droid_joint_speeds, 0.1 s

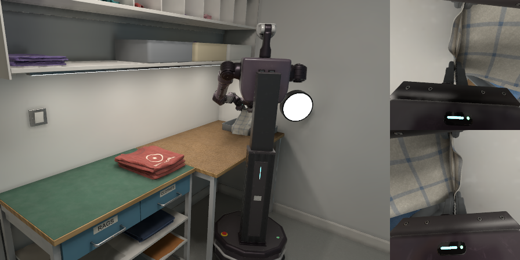R joints 79 -9 -121 43 -62 -48 91, 699 -78 995, 73 -46 -50, 43 -26 87, 3. L joints 42 8 -36 52 -21 -17 -61, 761 17 997, 73 -46 -50, -42 27 -87, 4. Torso joints 875. Base. Camera -1828 335 1517, 96 5 -28, 6 -100 3

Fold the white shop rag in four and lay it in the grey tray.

[0.02, 0.02, 0.02, 0.09, -0.07, -0.05, 0.08, 0.99, -0.06, 0.05, 0.01, 0.13, 0.00, -0.04, 0.02, 0.97, 0.000, 0.134, -0.062, 0.01]
